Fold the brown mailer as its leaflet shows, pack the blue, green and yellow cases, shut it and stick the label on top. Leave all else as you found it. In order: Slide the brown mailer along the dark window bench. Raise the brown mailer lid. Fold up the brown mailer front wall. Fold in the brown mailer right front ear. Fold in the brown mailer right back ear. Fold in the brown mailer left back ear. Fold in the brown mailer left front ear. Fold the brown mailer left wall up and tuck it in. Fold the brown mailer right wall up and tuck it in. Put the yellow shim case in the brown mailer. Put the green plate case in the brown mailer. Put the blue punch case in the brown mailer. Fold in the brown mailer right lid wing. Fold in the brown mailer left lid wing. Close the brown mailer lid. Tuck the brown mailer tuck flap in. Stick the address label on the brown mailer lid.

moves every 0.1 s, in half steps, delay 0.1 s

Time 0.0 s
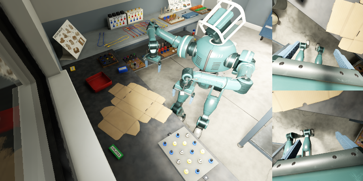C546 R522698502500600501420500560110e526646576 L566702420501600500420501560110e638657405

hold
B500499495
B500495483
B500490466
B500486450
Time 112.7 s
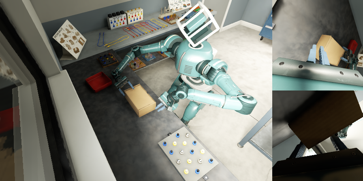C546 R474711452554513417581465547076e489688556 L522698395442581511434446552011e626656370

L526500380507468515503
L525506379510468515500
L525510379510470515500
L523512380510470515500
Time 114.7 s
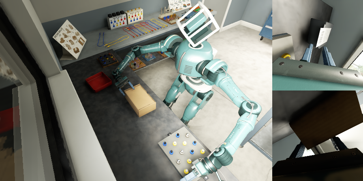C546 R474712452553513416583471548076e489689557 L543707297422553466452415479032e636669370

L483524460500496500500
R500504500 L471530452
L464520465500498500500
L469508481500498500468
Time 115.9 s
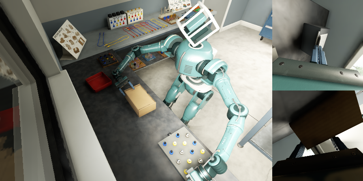C546 R474712452553513416583471548076e489689557 L536709288422550463454413479000e622672368

hold
L501510502
L499486498
L497448500
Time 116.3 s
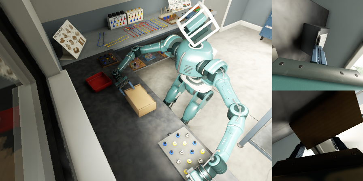C546 R474712452553513416583471548076e489689557 L536708288422551463454414479000e622672368

L501402502
R500502500500500503500 L501394523
L492408553e548448507
L482440585500498497500
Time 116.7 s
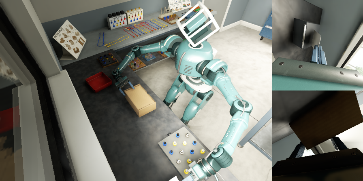C546 R474712452553513416583471548076e489689557 L535691291423553464452415477000e623665369

L474472607
L469496616500498500500
L468502619
L467500620500498500500
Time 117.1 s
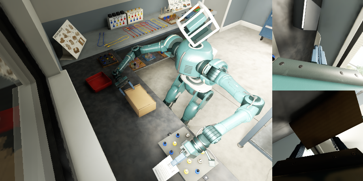C546 R474712452553513416583471548076e489689557 L529685313424553463452415477000e635659371

L468500619500496500500
L467502618
L468500619501498502500
L467500618
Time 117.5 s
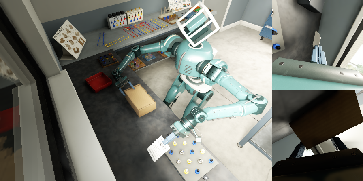C546 R474712452553513416583471548076e489689557 L523685338424553462453415477000e638658371

L467502618500498500500
L467502618500498500500
L468500619
L468500619501498502500e437466502
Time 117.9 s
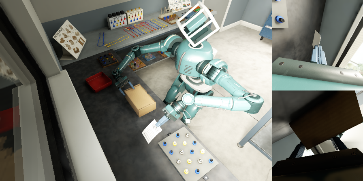C546 R474712452553513416583471548076e489689557 L516685363425553461453415476000e632655371

L468500619e427456508
L467500618500498500500
L467500618
L468502619502498499500
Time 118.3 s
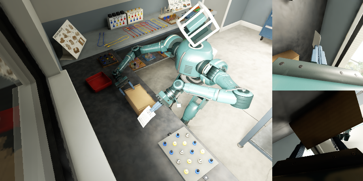C546 R474712452553513416583471548076e489689557 L509685388425553460453415475000e618647372

L467500618e396464537
L468500619e393462549
L467500618501498502500e393466559
L468502619e394474569
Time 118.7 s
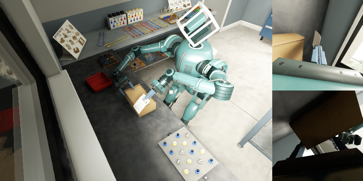C546 R474712452553513416583471548076e489689557 L503685412426553459453415474000e596640380

L468502619500498500500e399480578
L467500618e405484586
L467500618e413488592
L475500593
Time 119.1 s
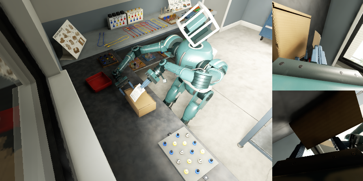C546 R474712452553513416583471548076e489689557 L496685437426553458454415474000e575635396

L490502547500500500500
L498500510
hold
L499500498
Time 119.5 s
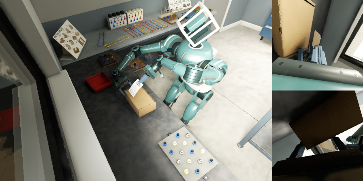C546 R474712452553513416583471548076e489689557 L494685446427553458454415474000e566634406

hold
hold
L499500498
L497500500
hold
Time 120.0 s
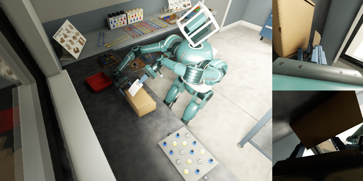C546 R474712452553513416583471548076e489689557 L494685446426553458454415474000e566634405

hold
hold
L501530494
L501558492
R499504498 L501558494
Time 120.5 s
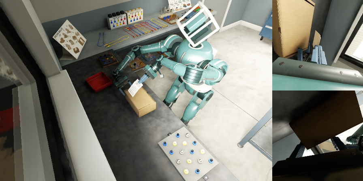C546 R474712452553513416583471548076e489689557 L494687446426553458454415474000e566635405

L502538499
L508530504
L514532507
L516534510
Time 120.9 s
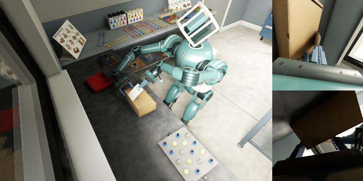C546 R474712452553513416583471548076e489689557 L494696445427553458454415474000e563640405

L515536509
L514540507
L509538505500500500514
L504524502
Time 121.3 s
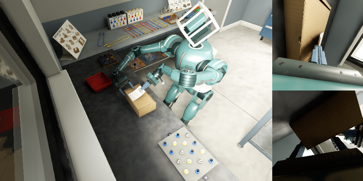C546 R474712452553513416583471548076e489689557 L498704447426553458454415474000e561644406

L501508502
hold
L505500503
L530490517
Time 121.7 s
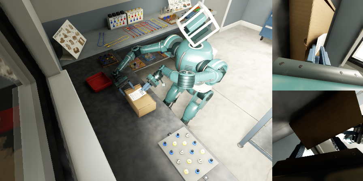C546 R474712452553513416583471548076e489689557 L498707448427553458454415474014e559645407

L551482531502502496500
L534480519514500476500
L502486499526498453493
L483494488534498441500
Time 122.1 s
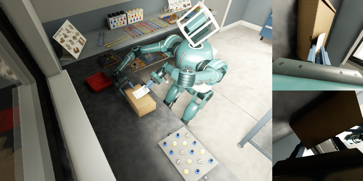C546 R474712452553513416583471548076e489689557 L505704452430559460448419471014e560643407

L481502490537500438486
L482510491536500440500
L485516491536500440500
L489522493534500438500
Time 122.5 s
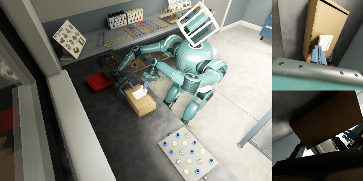C546 R474712452553513416583471548076e489689557 L502704450463590479422457455000e564647400

L491524495533502442500
L493532498521502462500
L493546498
L481548490
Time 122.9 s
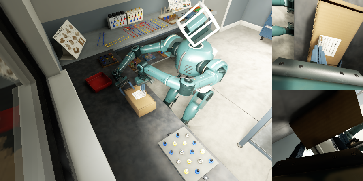C546 R474712452553513416583471548076e489689557 L500706448499600500413499450000e559654403

L461546478
L445542468
L434540461
L433536459
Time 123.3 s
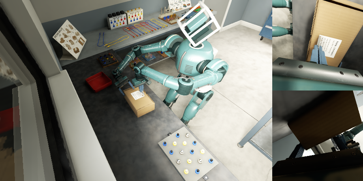C546 R473712452551514415584472546077e489689557 L496707447502600502412503452003e557656406

L434530458
L434512458495494509500
R518502500 L441498463
R501492507 L465482480
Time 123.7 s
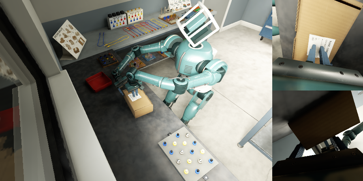C546 R472712452551514415584472546077e489689557 L484711439502600502413503451013e552659412

R491474518502494499500 L485458489495500504505
R482442535511498504500 L503428495495500504500
R487420550519498510500 L520412496497500503530
R510416559524500514500e506420565 L551422487
